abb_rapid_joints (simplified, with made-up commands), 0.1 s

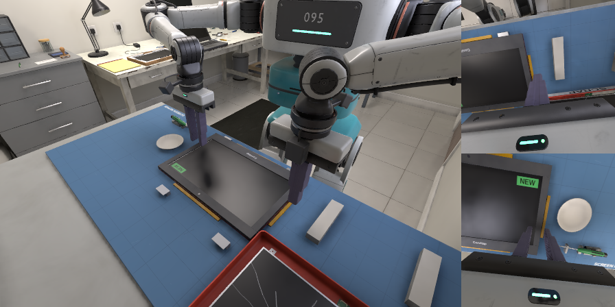R joints 90 56 -98 122 -94 83 -106, 377 -219 42, 0 0 -100, -12 -99 0, 32. L joints 102 33 -108 102 -82 77 -121, 452 132 71, 0 0 -100, 12 99 0, 0. Torso joints 357. Base. Camera 793 226 443, -63 -48 -61, -59 80 -2
T_ROB_R: MoveAbsJ [89.7,55.6,-97.9,122.2,-94.4,83.1,-106.1], v10, fine, tool0;
T_ROB_R: g_MoveTo 31.9;
T_ROB_L: MoveAbsJ [102.3,32.7,-107.8,101.5,-81.8,77.2,-120.7], v10, fine, tool0;
T_ROB_L: g_MoveTo 0.0;
Set_torso [357.0];
Set_base [0.0,0.0,0.0];

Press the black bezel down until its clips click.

T_ROB_R: MoveAbsJ [89.7,54.3,-97.3,117.9,-93.6,83.3,-109.2], v200, fine, tool0;
T_ROB_L: MoveAbsJ [100.3,28.8,-108.6,100.4,-83.4,75.1,-117.7], v200, fine, tool0;
Set_torso [358.2];
Set_base [0.0,0.1,0.0];
